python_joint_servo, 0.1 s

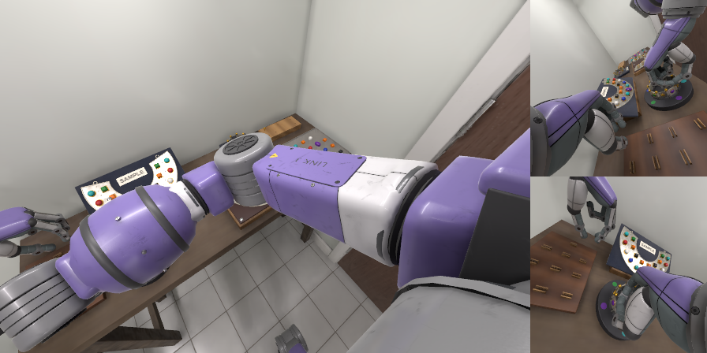R joints 89 -4 -95 95 32 -103 112, 407 138 40, -6 2 -100, 97 -25 -6, 0, tips 17 41 105, 20 50 106, 6 44 63, -10 42 56. L joints 83 58 -68 77 121 -56 -72, 537 244 74, 7 -19 -98, -31 93 -20, 16, tips 15 -31 124, 24 -61 125, 6 -62 125, -10 -40 66. Torso joints 432. Base. Head -34 52. Camera 148 -42 507, 52 -34 -79, -56 -83 0
right.servo_j([1.561, -0.068, -1.658, 1.661, 0.565, -1.793, 1.949])
right.gripper.move(0.000)
right.move_thumb(0.017, 0.041, 0.105)
right.move_index(0.020, 0.050, 0.106)
right.move_middle(0.006, 0.044, 0.063)
right.move_ring(-0.010, 0.042, 0.056)
left.servo_j([1.451, 1.008, -1.194, 1.352, 2.115, -0.981, -1.257])
left.gripper.move(0.016)
left.move_thumb(0.015, -0.031, 0.124)
left.move_index(0.024, -0.061, 0.125)
left.move_middle(0.006, -0.062, 0.125)
left.move_ring(-0.010, -0.040, 0.066)
torso.move(0.432)
base.move(0.000, 0.000, 0.000)
head.move(-0.590, 0.903)

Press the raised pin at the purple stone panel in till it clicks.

right.servo_j([1.559, -0.067, -1.657, 1.666, 0.563, -1.796, 1.950])
right.move_thumb(0.017, 0.035, 0.106)
right.move_index(0.018, 0.059, 0.107)
right.move_middle(0.006, 0.043, 0.070)
right.move_ring(-0.010, 0.041, 0.061)
left.servo_j([1.453, 1.010, -1.194, 1.356, 2.114, -0.981, -1.255])
left.move_index(0.024, -0.062, 0.126)
